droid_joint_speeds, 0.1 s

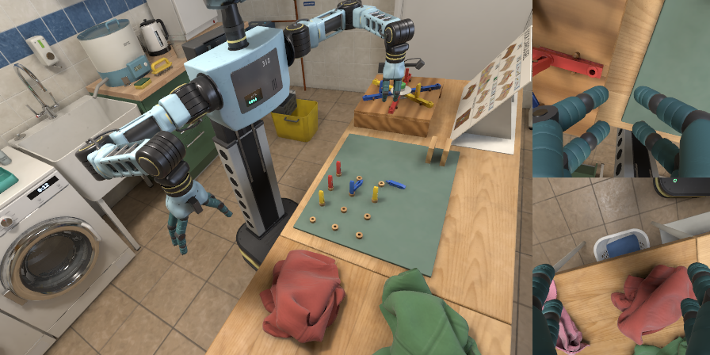R joints -56 85 73 114 -86 107 110, 361 -440 258, 0 0 -100, 0 100 0, 112, tips 19 -66 131, 19 66 131, -19 66 131, -19 -66 131. L joints 91 89 -89 121 -88 94 -27, 368 377 181, -4 1 -100, 52 -86 -3, 21, tips 19 18 131, 19 -19 131, -19 -19 131, -19 19 131. Torso joints 724. Base. Camera 840 -543 776, -62 40 -68, 68 71 -19

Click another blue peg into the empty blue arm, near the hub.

[0.08, -0.01, -0.08, 0.00, -0.01, 0.00, 0.00, 0.00, 0.000, 0.000, 0.000, 0.000, 0.000, 0.000, 0.000, 0.000, 0.000, 0.000, 0.000, 0.000, 0.13, -0.86, -0.34, 0.02, -0.14, -0.17, -0.58, 0.81, 0.000, 0.000, 0.000, 0.000, 0.000, 0.000, 0.000, 0.000, 0.000, 0.000, 0.000, 0.000, 0.003, 0.000, 0.000, 0.00]
